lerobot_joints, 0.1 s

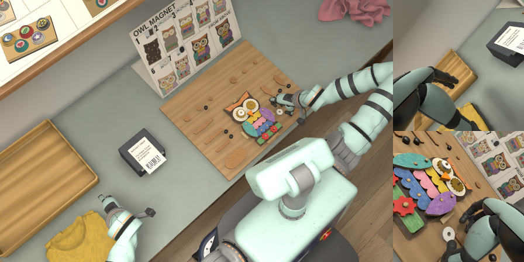R joints 36 115 -64 143 35 -34 87, 335 -349 29, -6 -1 -100, 98 19 -6, 21, tips 14 16 91, 14 63 92, 5 37 62. L joints -7 96 31 137 99 -83 76, 401 334 190, -1 0 -100, -100 0 1, 81, tips 13 10 103, 18 -89 104, 3 -90 105. Torso joints 192. Base. Camera 76 344 1431, 27 -27 -93, -67 -74 2
{"right_j1.pos": 35.6, "right_j2.pos": 115.2, "right_j3.pos": -64.3, "right_j4.pos": 143.4, "right_j5.pos": 35.4, "right_j6.pos": -33.9, "right_j7.pos": 86.6, "right_grip.pos": 26, "right_thumb_x.pos": 13.6, "right_thumb_y.pos": 16.2, "right_thumb_z.pos": 90.7, "right_index_x.pos": 14.0, "right_index_y.pos": 63.0, "right_index_z.pos": 91.6, "right_middle_x.pos": 5.4, "right_middle_y.pos": 36.6, "right_middle_z.pos": 61.9, "left_j1.pos": -7.3, "left_j2.pos": 96.2, "left_j3.pos": 30.7, "left_j4.pos": 136.8, "left_j5.pos": 99.3, "left_j6.pos": -82.6, "left_j7.pos": 75.9, "left_grip.pos": 100, "left_thumb_x.pos": 12.7, "left_thumb_y.pos": 10.3, "left_thumb_z.pos": 103.3, "left_index_x.pos": 17.8, "left_index_y.pos": -89.0, "left_index_z.pos": 104.3, "left_middle_x.pos": 3.4, "left_middle_y.pos": -89.5, "left_middle_z.pos": 105.3, "t1.pos": 192.1, "forward.pos": 0.0, "left.pos": 0.0, "turn_left.pos": 0.0}

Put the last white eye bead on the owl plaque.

{"right_j1.pos": 35.6, "right_j2.pos": 114.8, "right_j3.pos": -64.4, "right_j4.pos": 143.3, "right_j5.pos": 35.3, "right_j6.pos": -34.2, "right_j7.pos": 86.5, "right_grip.pos": 26, "right_thumb_x.pos": 13.7, "right_thumb_y.pos": 16.0, "right_thumb_z.pos": 90.7, "right_index_x.pos": 14.0, "right_index_y.pos": 63.1, "right_index_z.pos": 91.6, "right_middle_x.pos": 5.4, "right_middle_y.pos": 36.6, "right_middle_z.pos": 62.0, "left_j1.pos": -7.4, "left_j2.pos": 96.1, "left_j3.pos": 30.7, "left_j4.pos": 136.9, "left_j5.pos": 99.3, "left_j6.pos": -82.7, "left_j7.pos": 75.9, "left_grip.pos": 100, "left_thumb_x.pos": 12.7, "left_thumb_y.pos": 10.3, "left_thumb_z.pos": 103.3, "left_index_x.pos": 17.8, "left_index_y.pos": -89.0, "left_index_z.pos": 104.3, "left_middle_x.pos": 3.4, "left_middle_y.pos": -89.5, "left_middle_z.pos": 105.3, "t1.pos": 192.0, "forward.pos": 0.0, "left.pos": 0.1, "turn_left.pos": 0.0}
